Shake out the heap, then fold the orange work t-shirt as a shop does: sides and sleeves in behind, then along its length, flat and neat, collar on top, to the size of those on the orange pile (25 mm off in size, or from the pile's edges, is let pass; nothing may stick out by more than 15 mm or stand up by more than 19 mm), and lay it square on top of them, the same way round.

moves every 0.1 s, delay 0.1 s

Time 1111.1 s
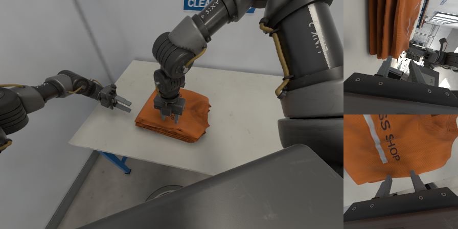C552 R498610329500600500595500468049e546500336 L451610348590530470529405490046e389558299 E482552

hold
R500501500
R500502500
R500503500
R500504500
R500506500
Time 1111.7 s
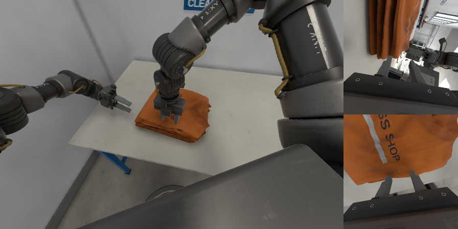C552 R498611329500600500595500468049e545501336 L451610348590530470529405490046e389558299 E482552

R500506500
R500506500
R500506500
R501506500
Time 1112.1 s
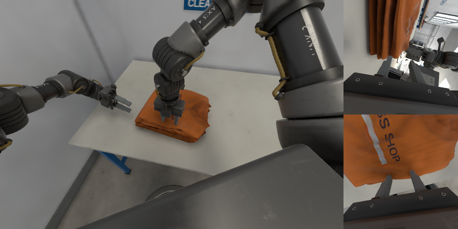C552 R498614329500600500595500468049e544503337 L451610348590530470529405490046e389558299 E482552

R501506500
R500506500
R500506500
R500506500
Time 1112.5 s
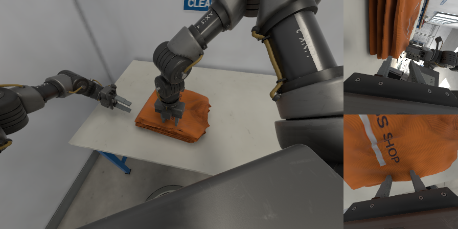C552 R498617330500600500595500468049e544505338 L451610348590530470529405490046e389558299 E482552

R500506500
R500506500e500509505
R500505500e502511506
R500504500e503511506
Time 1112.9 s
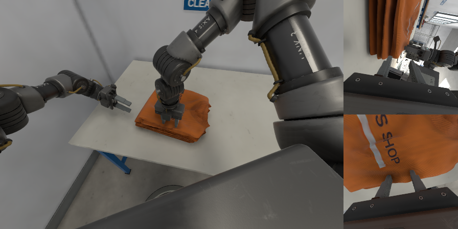C552 R498619330500600500595500468049e544508340 L451610348590530470529405490046e389558299 E482552

R500503500501500500500e501509504
hold
hold
hold
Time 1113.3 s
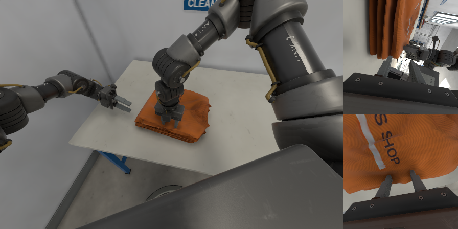C552 R498620330500600501595500468049e544510341 L451610348590530470529405490046e389558299 E482552

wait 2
R500500499
R500500497
R500500497
R499500497499500500500
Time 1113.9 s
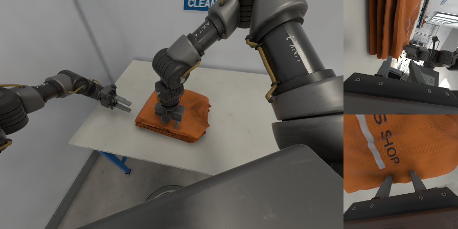C552 R498620329500600501595500468049e544510341 L451610348590530470529405490046e389558299 E482552

R499500497
R499500497
hold
hold
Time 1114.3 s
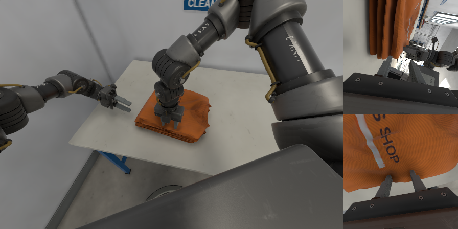C552 R498620328500600500595500468049e544510341 L451610348590530470529405490046e389558299 E482552

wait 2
R500497500
R500494500
R500489500
R500486500
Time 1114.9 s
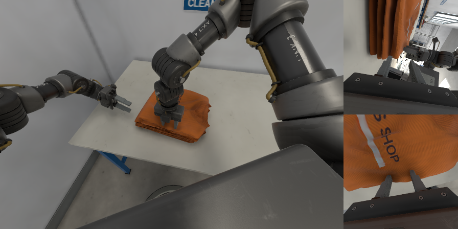C552 R498618328500600500595500468049e544509341 L451610348590530470529405490046e389558299 E482552

R500483500
R500482500501499499512
R500483500505499498500
R499484499509500497527
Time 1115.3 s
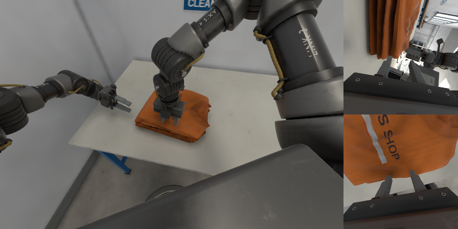C552 R498611328501600501595500469055e545503338 L451610348590530470529405490046e389558299 E482552

R497484498512500496500
R494485496513500496517
R492485494514500495500
R490486492515500495514e459480468
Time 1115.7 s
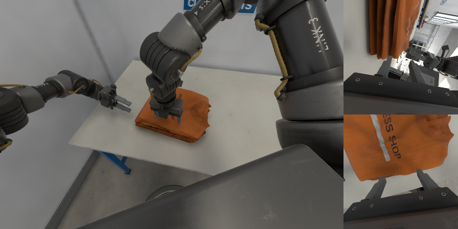C552 R496605327506598518595500468093e534495329 L451610348590530469529405490046e389558299 E482552

R490488491514500495500e459483467
R490490491511500496505e465488470
R492493492508500497500e474493477
R494495495506500498500
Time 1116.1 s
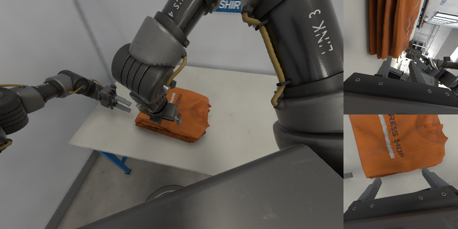C552 R492600324512593535595500468110e520490317 L451610348590530470529405490046e390558300 E482552

R498498498
hold
hold
R503500501
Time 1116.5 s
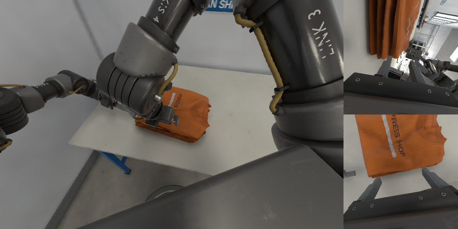C552 R491599323513591539595500468110e517489315 L451610348590530470529405490046e389558299 E482552

R506500503
R510500505
R513500507
R516500509
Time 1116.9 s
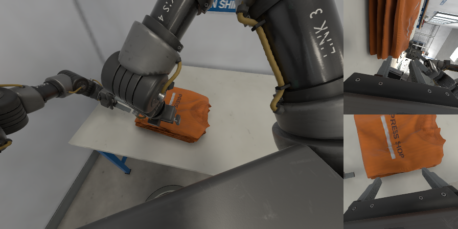C552 R494600324513591538595500468110e521489317 L451610348590530470529405490046e389558299 E482552

R518500510
R519500510
R518499510
R517499509
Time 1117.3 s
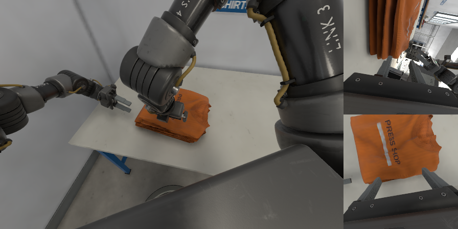C552 R501600328513591538595500468110e528489321 L451610348590530470529405490046e389558299 E482552

R514500508
R511500506
R508500504
R505500502
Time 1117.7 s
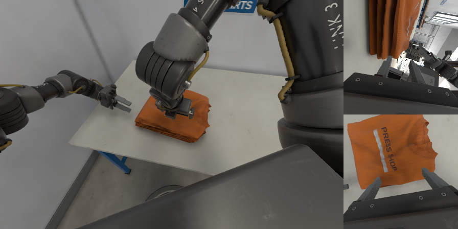C552 R507599331513591538595500468110e532489323 L451610348590530470529405490046e389558299 E482552

hold
hold
hold
R496501502499500501497e500499499 L499500500500500500503
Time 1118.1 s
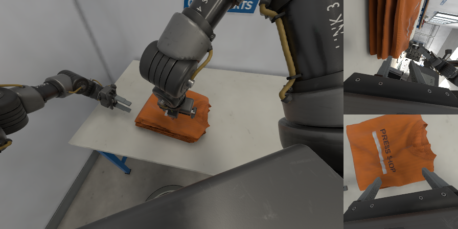C552 R507600331513591538595500468110e533489324 L451610348590530470529405490046e389558299 E482552

R493502504498500501489e501501502 L498500501500500500510
R489503507496500501500 L496500502
R485504508495500502483 L494500502500500500519
R481505511494501503500 L492500502
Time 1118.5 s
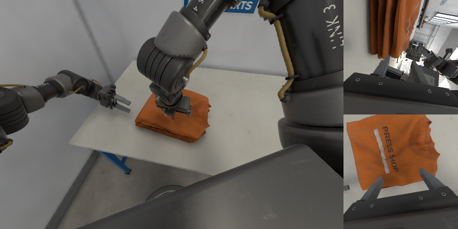C552 R503601334511593534595500468089e534491326 L449610348590530470529405490065e390558300 E482552

R479506512493500503491 L491500503500500500508
R478507512492500502500 L491499503
R478507512492500503490 L492500503500500500509
R478506512493500503500 L492500502
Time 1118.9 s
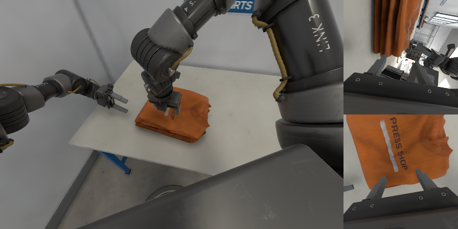C552 R494604339508597523595500468070e535496331 L446610349590530470529405490082e390558300 E482552

R478506512493500503490 L492500502500500500509
R477506512493500503500 L491499503
R477506512492500503490 L491499503500500500509
R478506512492500503500 L491500503
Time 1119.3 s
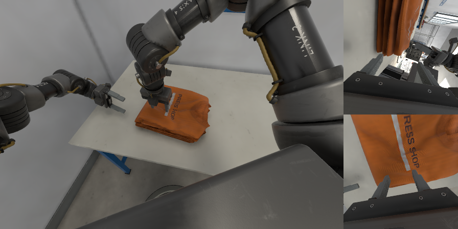C552 R485606344505599513595500468050e534502334 L442610351590530470529405490100e391558300 E482552

R479506512493500503492 L492501503500500500507
R480506511494500503500e491511503 L493500502
R483505510495500502497 L494500502500500500503
R487503507496500502500 L495499501
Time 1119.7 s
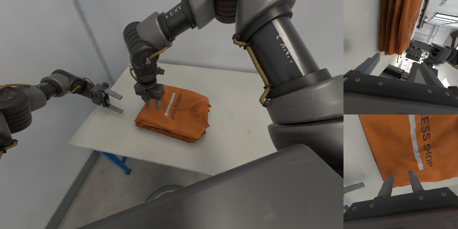C552 R477609349501600503595500468039e530507336 L439610352590530470529405490110e392559301 E482552

R491502504497500502500 L496500501
R495501502
hold
R500500500
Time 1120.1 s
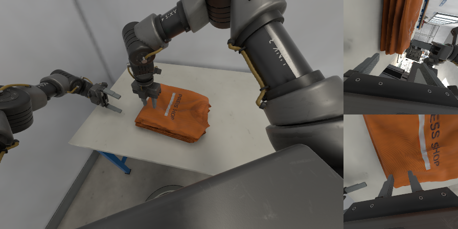C552 R474609350499600501595501468039e529509336 L438610352590530470529405490110e393559301 E482552

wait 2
R500501500
R500503500
R500506500499500499500
R499507500
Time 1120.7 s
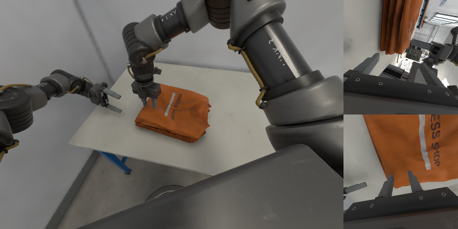C552 R474610350500600501595501468039e529510337 L438610352590530470529405490110e393559301 E482552

R499508500
R500508500
R500507500
R500505500
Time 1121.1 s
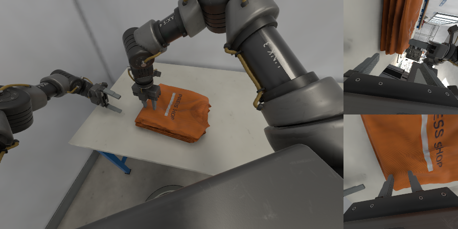C552 R474613350500600500595500468039e528512337 L438610352590530470529405490110e393559301 E482552

hold
hold
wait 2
R500501500
R500502500
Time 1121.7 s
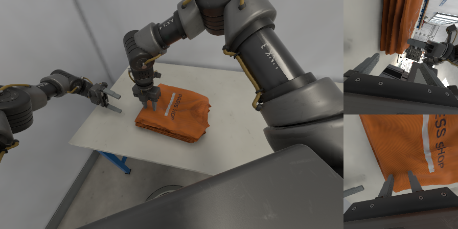C552 R474614350500600500595500468039e527513338 L438610352590530470529405490110e393559301 E482552

R500503500
R500503500
R500504500
R500505499
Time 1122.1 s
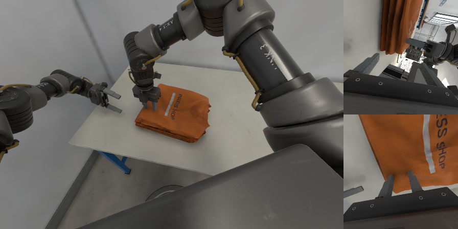C552 R474616350500600500595500468039e527514338 L438610352590530470529405490110e393559301 E482552

R500505499
R500505500
R500505500
R500505500
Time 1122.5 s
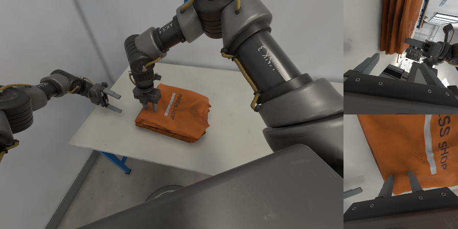C552 R474618350500600500595500468039e527516339 L438610352590530470529405490110e393559301 E482552

R500505500
R500505500
R500505500
R500504500
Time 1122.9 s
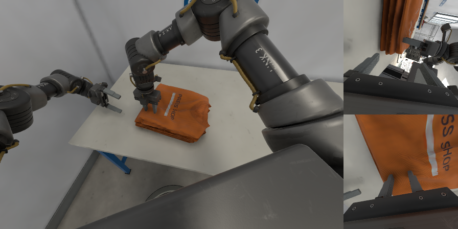C552 R474620350500600500595500468039e526517339 L438610352590530470529405490110e393559301 E482552

R500504499
R500504499
hold
R500502500
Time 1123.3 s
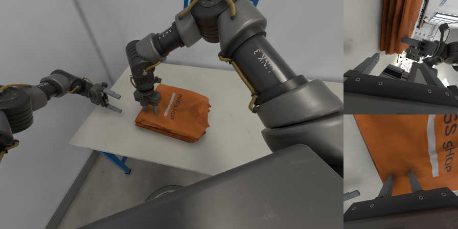C552 R474621350500600500595500468039e526518339 L438610352590530470529405490110e393559301 E482552

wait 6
R500501500
hold
R500502500
R500503500
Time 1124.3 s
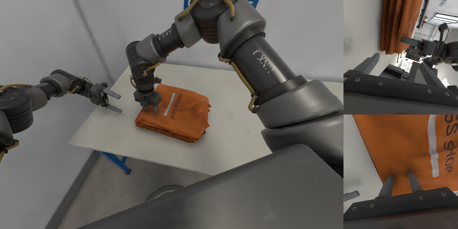C552 R474622350500600500595500468039e526518339 L438610352590530470529405490110e393559301 E482552

R500503500
R500503500
R500504500
hold
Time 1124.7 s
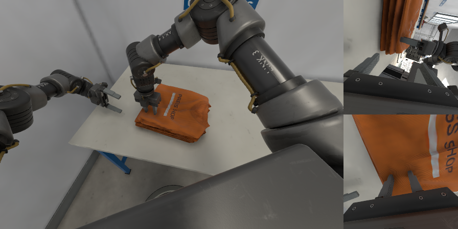C552 R474622350500600500595500468038e526519340 L438610352590530470529405490110e393559301 E482552

R500500500
hold
hold
hold
hold
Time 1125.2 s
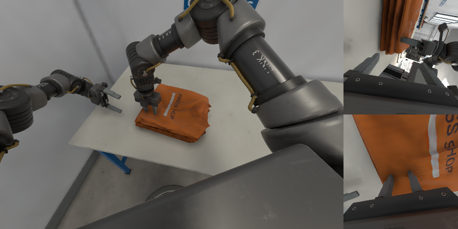C552 R474622350500600500595500468039e526519340 L438610352590530470529405490110e393559301 E482552

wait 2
R500499500
R500497500
R500495500
R500493500
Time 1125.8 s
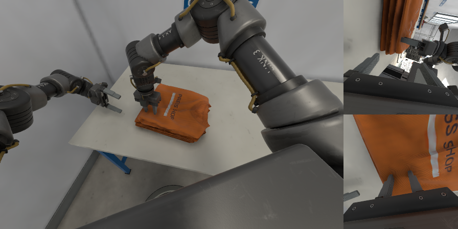C552 R474621350500600500595500468039e526518339 L438610352590530470529405490110e393559301 E482552

R500490500
R500489500
R500488500
R500488500
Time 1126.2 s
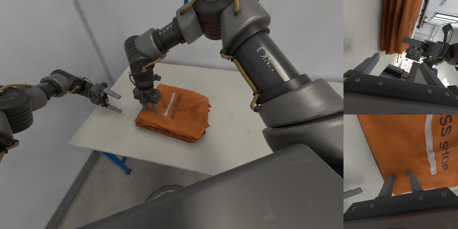C552 R474617350500600500595500468039e527515338 L438610352590530470529405490110e393559301 E482552

R501488500
R501488500
R500489500
R500491500
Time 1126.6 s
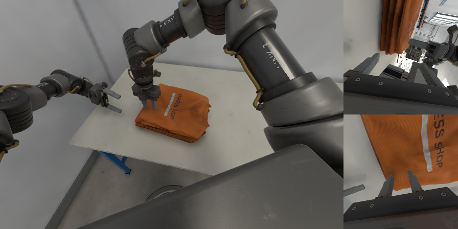C552 R474612350500600500595500468039e528512337 L438610352590530470529405490110e393559301 E482552

R500493500
R500495500
hold
hold
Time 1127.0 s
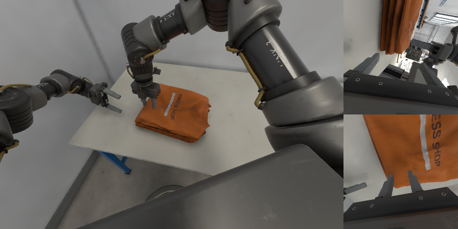C552 R474610350500600500595500468039e528511337 L438610352590530470529405490110e393559301 E482552

hold
R496499490
R491500481500500501500
R488503476
R489507477
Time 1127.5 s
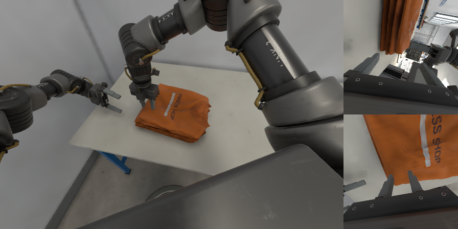C552 R471610345499600500595500468039e526511336 L438610352590530470529405490110e393559301 E482552

R493514486e489506498
R497520495
R500521499
R501519500
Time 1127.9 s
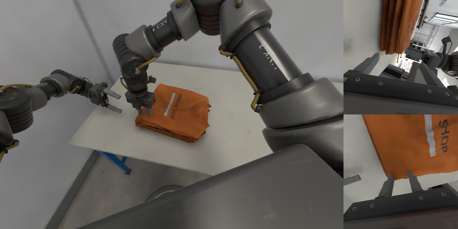C552 R469616340500600500595500468039e523515337 L438610352590530470529405490110e393559301 E482552

R500513500
R500508500
R500504500
hold
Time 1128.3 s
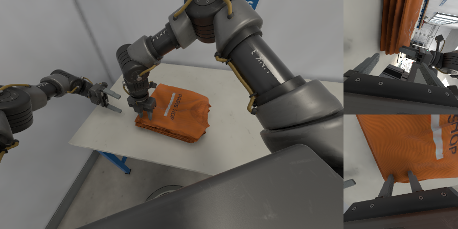C552 R469621340500600500595500468039e522518338 L438610352590530470529405490110e393559301 E482552

hold
R500499500
R500491499
R501481499
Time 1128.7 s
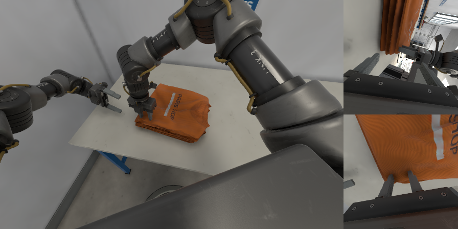C552 R469620340499600500595500468039e523517337 L438610352590530470529405490110e393559301 E482552

R507476500
R515476501
R526484501
R535491501
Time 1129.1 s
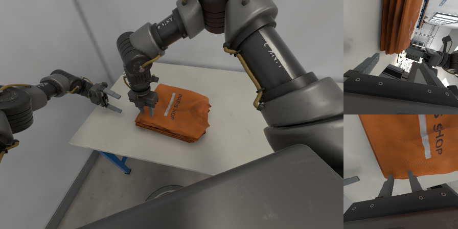C552 R475611341499600500595501468039e530510337 L438610352590530470529405490110e393559301 E482552

R545499502e538490507
R549504502
R534512501
R513519500
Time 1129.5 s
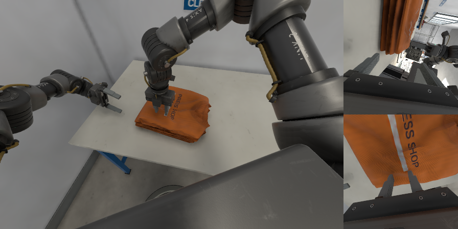C552 R491613341499600500595501468039e544508341 L438610352590530470529405490110e392559301 E482552

R501521500
R498519500
R499513500
R501509499
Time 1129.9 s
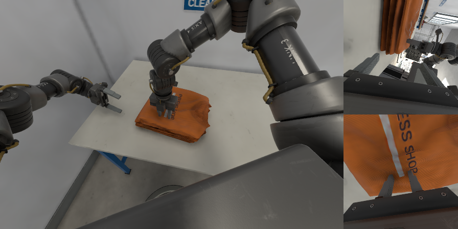C552 R492620341500600500595500468039e543514343 L438610352590530470529405490110e393559301 E482552

hold
hold
hold
R500499500
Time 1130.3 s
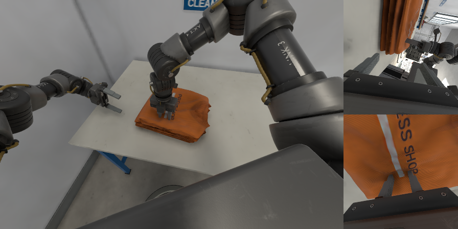C552 R492621341499600500595500468039e543515343 L438610352590530470529405490110e393559301 E482552

R500491500
R500482500
R500476500
R500476500
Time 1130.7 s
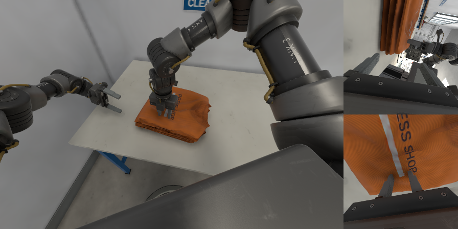C552 R492615341499600500595501468039e544510342 L438610352590530470529405490110e393559301 E482552

R500481500e501484492
R500487500e500488494
Re500494497
hold
